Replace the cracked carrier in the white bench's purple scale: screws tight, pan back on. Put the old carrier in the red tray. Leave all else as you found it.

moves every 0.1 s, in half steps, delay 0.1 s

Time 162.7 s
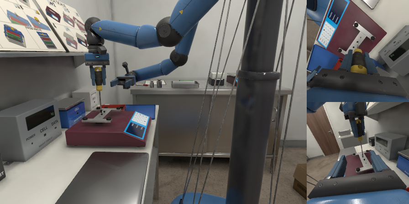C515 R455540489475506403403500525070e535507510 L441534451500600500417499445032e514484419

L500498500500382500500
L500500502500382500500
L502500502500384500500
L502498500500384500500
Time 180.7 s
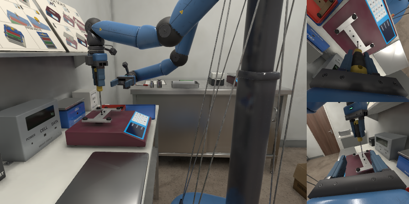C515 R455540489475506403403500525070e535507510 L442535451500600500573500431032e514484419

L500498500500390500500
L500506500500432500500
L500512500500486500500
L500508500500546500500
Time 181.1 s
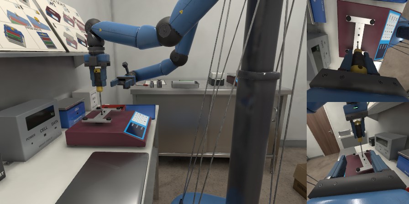C515 R455540489475506403403500525070e535507510 L441536451500600500599500487032e514484419

L502504500500594500500
L502504498500616500500
L500504498500620500500
L500504498500618500500
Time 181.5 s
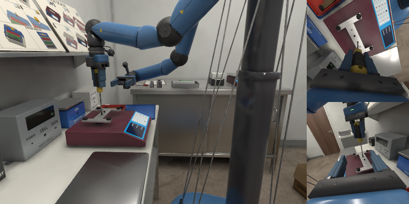C515 R455540489475506403403499525070e535507510 L441536451500600500568500427032e514484419

L500504498500620500500
L500504498500620500500
L500504498500620500500
L500504500500620500500
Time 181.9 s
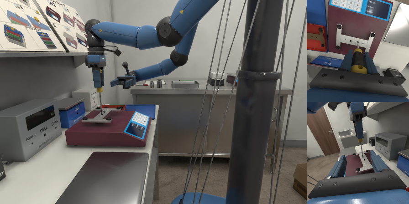C515 R455540489475506403403499525070e535507510 L441536451500600500486500401032e514484419

L500504500500620500500
L500504500500620500500
L500504500500620500500
L500504500500620500500
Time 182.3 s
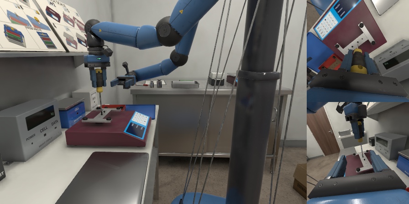C515 R455540489475506403403499525070e535507510 L441536451500600500414500450032e514484419

L500504500500612500500
L500498500500570500500
L500490500500516500500
L500490500500456500500
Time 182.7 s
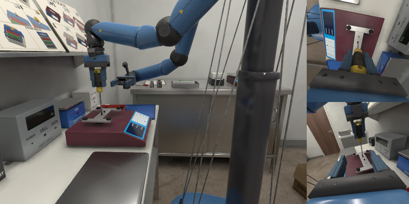C515 R455540489475506403403500525070e535507510 L441536451500600500401500510032e514484419

L502494500500408502500
L502498500500386502500
L502498500500382500500
L502498500500382498500
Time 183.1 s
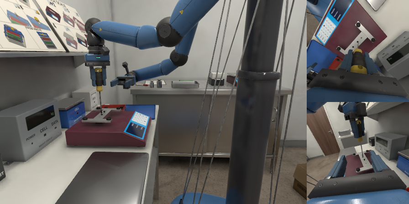C515 R455540489475506403403500525070e535507510 L441535451500600500417500445032e514485419

L500500500500382500500
L500500500500382500500
L502500500500384500500
L502498500500382500500
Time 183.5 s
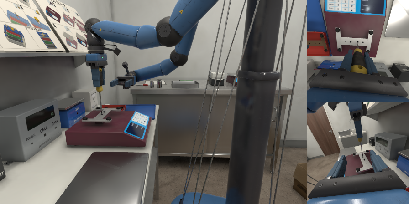C515 R455540489475506403403500525070e535507510 L441535451500600500491500400032e514484419

L500498500500382500500
L500498500500382502500
L500500500500382502500
L500500502500382500500
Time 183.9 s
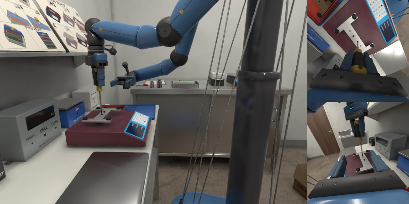C515 R455540489475506403403500525070e535507510 L441535451500600500573500431032e514484419

L500500502500390500500
L500506500500432500500
L502512500500486500500
L502508500500546500500
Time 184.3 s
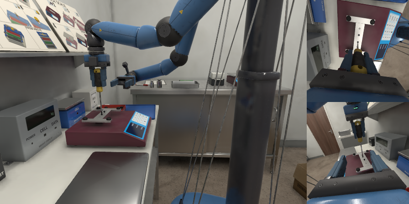C515 R455540489475506403403500525070e535507510 L441536451500600500599500487032e514484419

L502504500500594500500
L500504498500616500500
L500504498500620500500
L500504498500620500500
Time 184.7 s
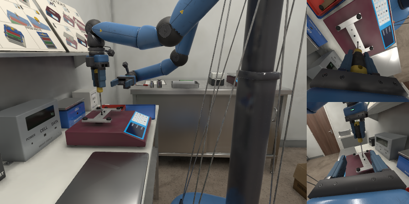C515 R455540489475506403403499525070e535507510 L441536451500600500560500420032e514484419

L500504498500620500500
L500504498500620500500
L500504498500620500500
L500504500500620500500
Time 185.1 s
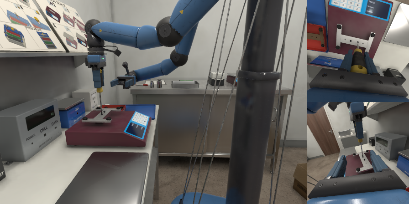C515 R455540489475506403403499525070e535507510 L441536451500600500486500401032e514484419

L500504500500620500500
L500504500500620500500
L500504500500620500500
L500504500500620500500
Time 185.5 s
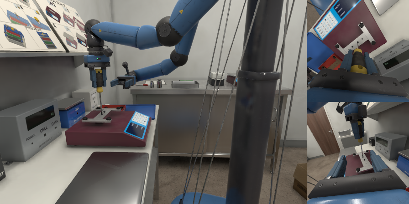C515 R455540489475506403403499525070e535507510 L441536451500600500414500450032e514484419

L500504500500612500500
L500504500500570502500
L500504500500526502500
hold
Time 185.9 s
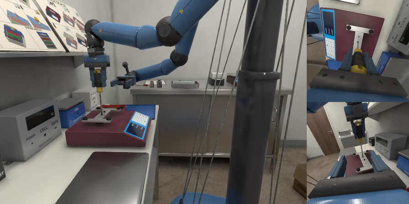C515 R455540489475506403403499525070e535507510 L441536451500600500401500511032e514484419

hold
L500498498
L500492498500492500500
L500490500500450500500
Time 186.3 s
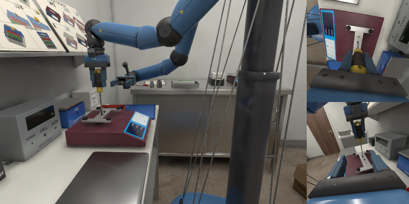C515 R455540489475506403403500525070e535507510 L441536451500600500401500511032e514484419

L500494500500406500500
L502498500500388500500
L502498500500384500500
L502498500500382500500
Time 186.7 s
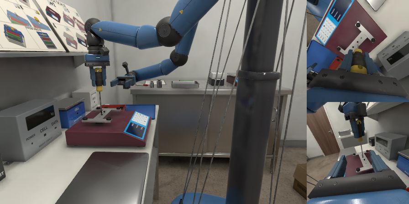C515 R455540489475506403403500525070e535507510 L441535451500600500416500445032e514484419

L500500500500382500500
L500500500500382500500
L500498500500382500500
L502498502500382500500
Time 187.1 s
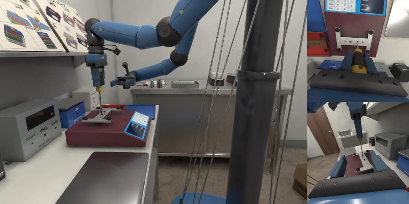C515 R455540489475506403403500525070e535507510 L441535451500600500502500400032e514484419

L502498502500382500500
L502500500500382500500
L500500500500382500500
L500498500500382502500
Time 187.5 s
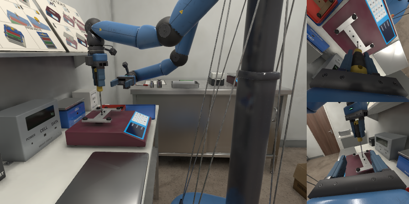C515 R455540489475506403403500525070e535507510 L442535451500600500580499440032e514484419

L500500500500390502500
L500510500500432500500
L500518500
L502514500
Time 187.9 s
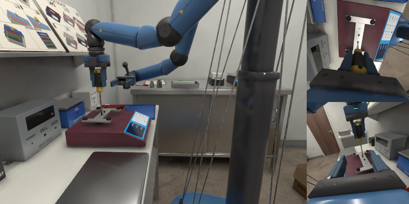C515 R455540489475506403403500525070e535507510 L441536451500600500599500488032e514484419

hold
L500512500500500500500
hold
L500512500500506500500
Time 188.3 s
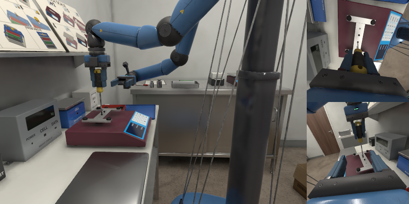C515 R455540489475506403403499525070e535507510 L441536451500600500599500489032e514484419

L500512500500528500500
L502512498500552500500
L502512498500564500500
L500512498500566500500
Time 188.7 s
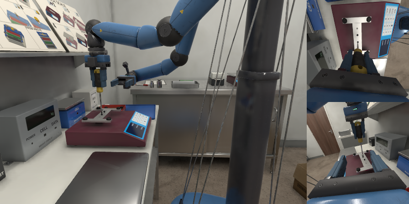C515 R455540489475505403403499525070e535507510 L441536451500600500593500464032e514484419

L500512498500566498500
L500512498500568500500
L502512498500568500500
L500512498500568500500
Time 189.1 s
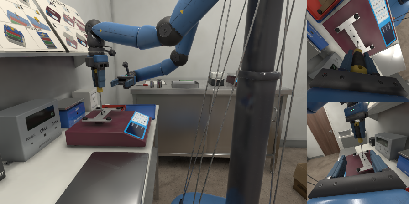C515 R455540489475505403403499525070e535507510 L441536451500600500565500424032e514484419

L500512498500568500500
L500512498500568500500
L500512498500568500500
L500512500500566500500
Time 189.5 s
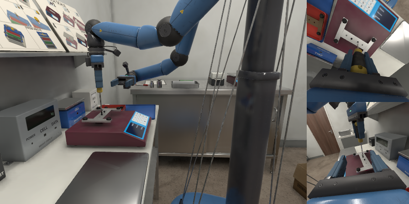C515 R455540489475505403403499525070e535507510 L441536451500600500517500401032e514484419

L502512500500552500500
L502512500500536500500
L502512498500528498500
L502512498500528498500
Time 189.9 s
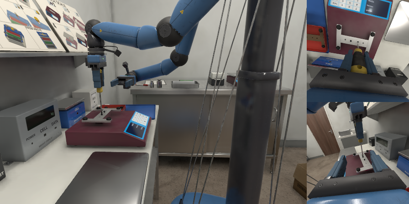C515 R455540489475506403403499525070e535507510 L441536451500600500492500400032e514484419

L502512498500528500500
L502512500498528500500
L502512500498526500500
L502512498500526498500
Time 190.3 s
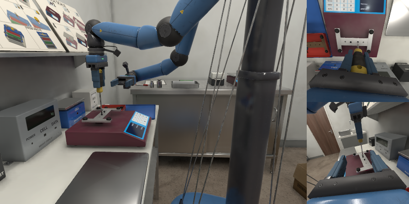C515 R455540489475505403403499525070e535507510 L441536451499600500475500403032e514484419

L502512498500528498500
L502512498500528498500
L502512498498528500500
L502512498498528500500
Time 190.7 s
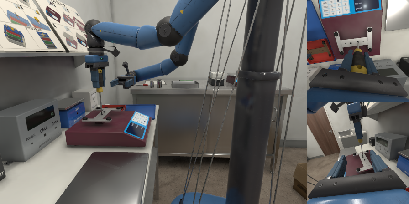C515 R455540489475505403403499525070e535507510 L441536451500600500460500408032e514484419

L502512498498528500500
L502512498500528498500
L500512498500530498500
L502512498498530500500
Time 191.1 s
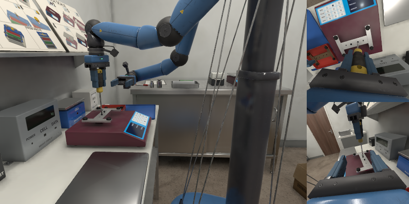C515 R455540489475505403403499525070e535507510 L441536451500600501446500416032e514484419

L502512498498528500500
L502512498498528500500
L502512498498530498500
L502512498498530498500
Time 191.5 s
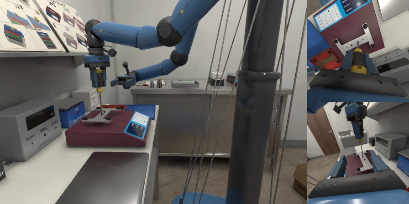C515 R455540489475505403403499525070e535507510 L441536451500600500433500426032e514484419

L502512498500528500500
L502512498500528500500
L498500500500492500500
hold
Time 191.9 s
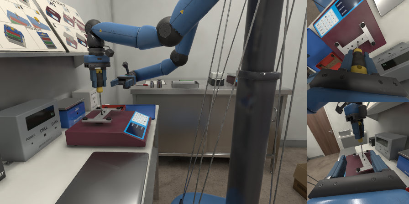C515 R455540489475506403403499525070e535507510 L441536451500600501427500431032e514484419

hold
L500500500500502500500
hold
L500498500
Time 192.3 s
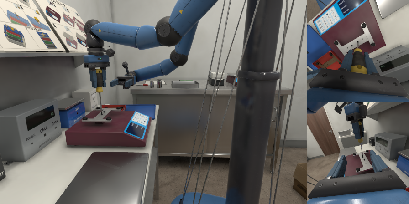C515 R455540489475506403403500525070e535507510 L441536451500600500428500430032e514484419

L500494500
L501490504500478500500
L503488512500438500500
L504486518500410500500
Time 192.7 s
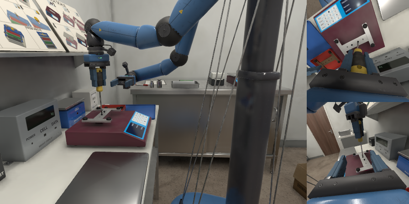C515 R455540489475506403403500525070e535507510 L441535452500600500445500416031e514484420

L502486520500402500500
L502490520500402500500
L502496520500402500500
L504500520500400500500
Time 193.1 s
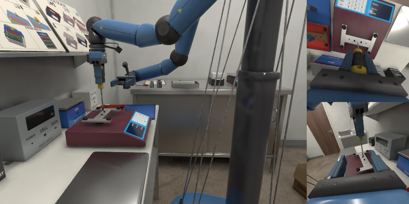C515 R455540489475506403403500525070e535507510 L442533457500600500517500401031e513482422

L504502520500400500500
L504500516500424500500
L502498508500464502500
hold
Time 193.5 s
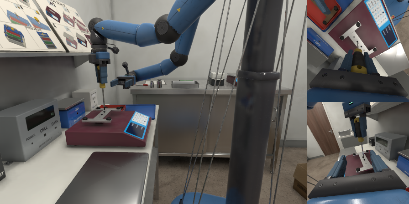C515 R455540489475506403403500525070e535507510 L442533460499600500565500424031e514482424

hold
hold
L498504498
L497508497500492498500
L499506496500452498500
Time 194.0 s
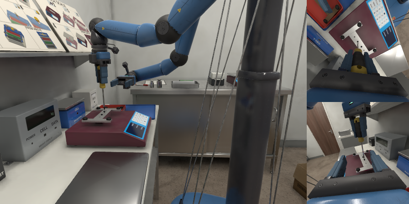C515 R455540489475506403403500525070e535507510 L442534460499600500565500424031e514482424

L500500498500410500500
L502498500500390502500
L502500500500394502500
L502508500500434500500
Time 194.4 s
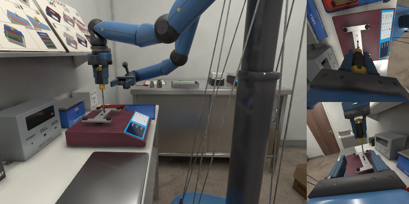C515 R455540489475506403403500525070e535507510 L442534459500600500598500482031e513482423

L502512500500484500500
L502510498500542500500
L500510498498588500500
L498510498498606500500
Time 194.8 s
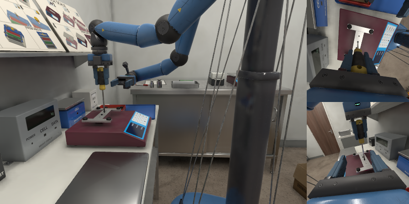C515 R455540489475505403403499525070e535507510 L442535460499600501599501487031e513482423

L498510498498608498500
L498510498500608498500
L498510498500610500500
L500508500498610500500
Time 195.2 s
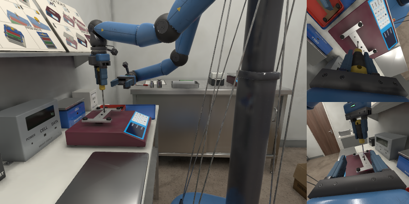C515 R455540489475506403403499525070e535507510 L442535460500600500560500420031e513481423

L500508500498610502500
L500508500500610502500
L500508500500610500500
L500508500498610500500
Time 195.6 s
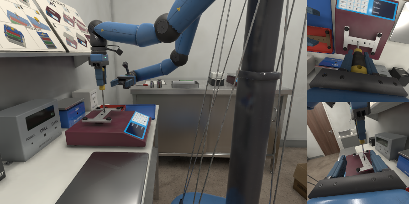C515 R455540489475505403403499525070e535507510 L442535460500600500482500402031e513481424

L500508500498610500500
L500508500500610500500
L500508500500608500500
L502508502500608502500
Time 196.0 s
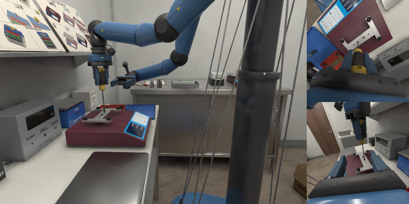C515 R455540489475505403403499525070e535507510 L442535460500600500416500446031e512481424

L502506502500602502500
L500500500500564500500
L500494500500516500500
L500492500500456500500
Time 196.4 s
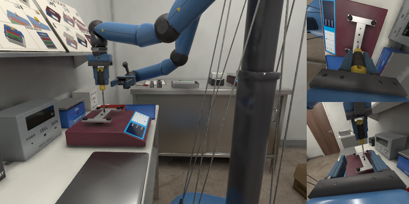C515 R455540489475506403403499525070e535507510 L442535460500600500401500510031e513481424

L500496500500408500500
L500498498500386500500
L500498498500382500500
L500498498500382500500
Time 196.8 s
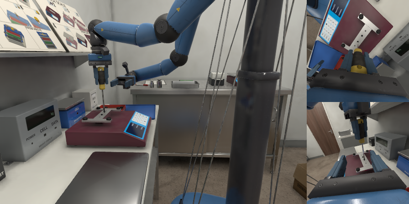C515 R455540489475506403403500525070e535507510 L442535460500600500411500455031e513481424

L500498498500382500500
L500500498500382500500
L502500498500384500500
L502498498500382500500
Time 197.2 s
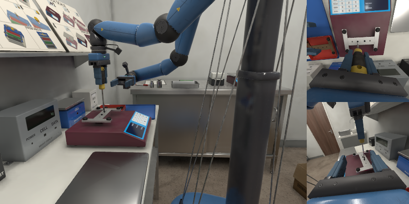C515 R455540489475506403403500525070e535507510 L441535460500600500480500402031e513481424

L502498498500382500500
L502498498500382500500
L504500499500382500500
L504500499500382500500
